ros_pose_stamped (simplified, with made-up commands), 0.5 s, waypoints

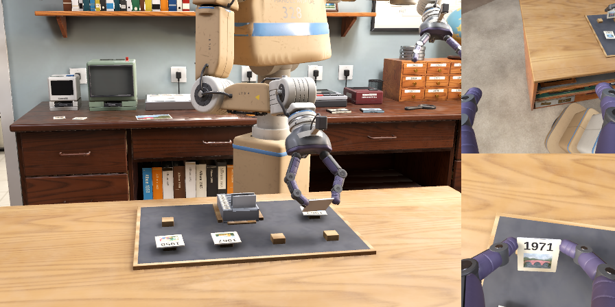R 426 -463 929, 50 -40 -77, -61 -79 2, 46, tips 0 -31 146, 0 32 147. L 428 187 1152, 40 -62 -68, -78 -62 10, 126, tips 0 75 146, 0 -74 147. Base. Camera 878 -1303 1256, -60 76 -25, 78 62 0
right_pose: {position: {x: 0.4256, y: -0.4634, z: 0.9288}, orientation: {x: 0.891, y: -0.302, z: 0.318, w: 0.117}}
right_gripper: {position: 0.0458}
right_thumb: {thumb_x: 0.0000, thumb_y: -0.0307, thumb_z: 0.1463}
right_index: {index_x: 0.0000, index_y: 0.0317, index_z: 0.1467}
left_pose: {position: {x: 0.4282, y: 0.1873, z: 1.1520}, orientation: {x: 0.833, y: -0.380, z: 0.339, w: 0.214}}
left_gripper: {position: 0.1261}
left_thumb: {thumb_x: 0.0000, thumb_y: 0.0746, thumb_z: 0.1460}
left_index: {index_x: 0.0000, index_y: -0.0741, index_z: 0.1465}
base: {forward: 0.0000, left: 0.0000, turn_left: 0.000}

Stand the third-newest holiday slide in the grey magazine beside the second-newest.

right_pose: {position: {x: 0.2972, y: -0.4591, z: 0.9795}, orientation: {x: 0.731, y: -0.291, z: 0.585, w: 0.198}}
right_gripper: {position: 0.0314}
right_thumb: {thumb_x: 0.0000, thumb_y: -0.0253, thumb_z: 0.1453}
right_index: {index_x: 0.0000, index_y: 0.0244, index_z: 0.1448}
left_pose: {position: {x: 0.4284, y: 0.1876, z: 1.1522}, orientation: {x: 0.833, y: -0.380, z: 0.340, w: 0.214}}
